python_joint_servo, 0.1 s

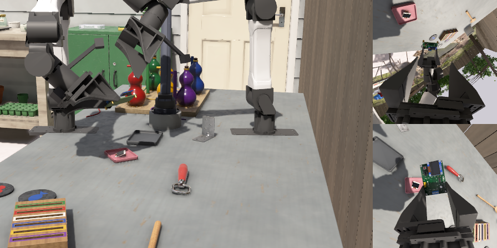R joints 6 6 109 58 43 56, 334 -119 155, 1 73 -68, 72 47 52, 49. L joints 78 2 94 42 130 -12, 252 -48 224, 74 -36 -57, 68 40 62, 75. Camera 1512 46 424, -96 1 -27, 1 100 2
right.servo_j([0.113, 0.099, 1.897, 1.005, 0.756, 0.980])
right.gripper.move(0.049)
left.servo_j([1.368, 0.043, 1.640, 0.741, 2.278, -0.214])
left.gripper.move(0.075)

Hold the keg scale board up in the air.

right.gripper.move(0.039)
left.servo_j([1.367, 0.043, 1.641, 0.738, 2.276, -0.214])
